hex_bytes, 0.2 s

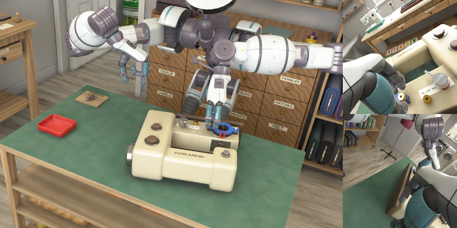R -87 662 1336, 0 100 0, 99 0 -15, 26, tips 21 26 153, 22 90 154, 9 54 93. L 207 734 1193, 2 100 -2, 4 2 100, 26, tips 21 -34 153, 34 -81 154, 9 -82 154. Base. Camera 874, 4 52 86, 100 -8 0

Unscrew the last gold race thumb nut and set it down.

800800800800800800C728008008008008008008008008007FC80A7FA7EE812C66C6B800800800800800800800800800800800800
